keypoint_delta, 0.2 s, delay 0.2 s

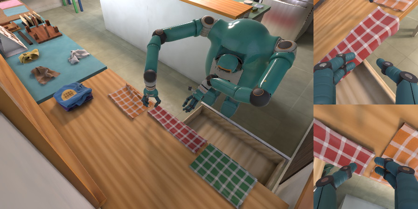R -38 896 803, 0 100 -1, -96 1 27, 37, tips 0 -27 146, 12 26 147, -12 27 147. L 181 911 793, -63 71 -30, -5 36 93, 44, tips 0 31 146, 12 -30 146, -12 -30 147. Base. Camera 1761, 0 74 67, 100 0 0

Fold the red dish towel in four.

R496501499507501510494501486i500500500m500500500 L491512520501502503476479505t500500500i500500500m500501500 B500500500
